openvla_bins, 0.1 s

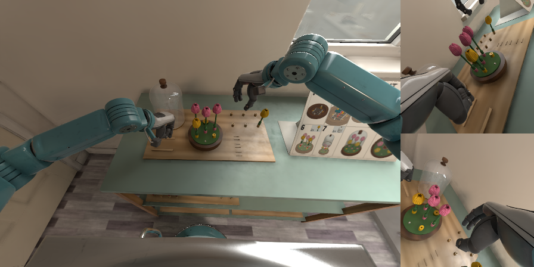R 146 -107 504, -2 59 81, -38 -75 53, 33, tips 15 23 124, 24 70 126, 6 71 126. L -118 7 558, 1 59 81, -49 70 -52, 0, tips 21 -44 80, 18 -47 124, 6 -43 74. Base. Camera 549, 0 -59 -80

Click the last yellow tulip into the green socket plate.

145 127 139 126 139 143 87 128 128 128 128 128 128 128 128 128 128 128 128 128 128 128 0 128 128 128 128 128 128 128 128 128 128 128 128
